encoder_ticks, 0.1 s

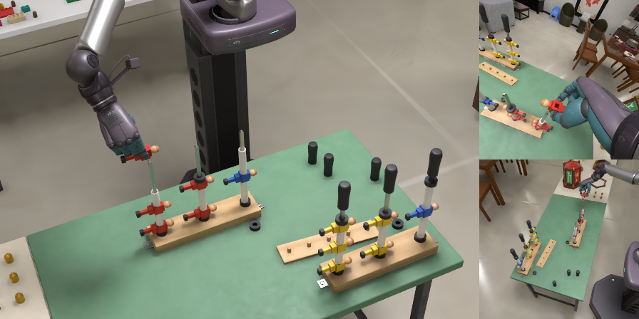R joints 81 67 61 56 -17 60 -39, 518 -434 330, 1 31 -95, 100 -2 0, 8, tips 16 29 124, 16 61 126, 7 45 63, -10 43 56, -22 42 51. Torso joints 804. Base. Camera 1781 -709 1464, -68 28 -68, 41 91 -4
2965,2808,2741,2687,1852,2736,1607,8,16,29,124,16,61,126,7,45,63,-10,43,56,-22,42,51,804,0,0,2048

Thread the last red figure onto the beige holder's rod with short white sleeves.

2988,2797,2739,2749,1854,2691,1620,0,18,47,119,18,43,119,7,45,63,-10,43,56,-21,41,51,804,0,0,2048
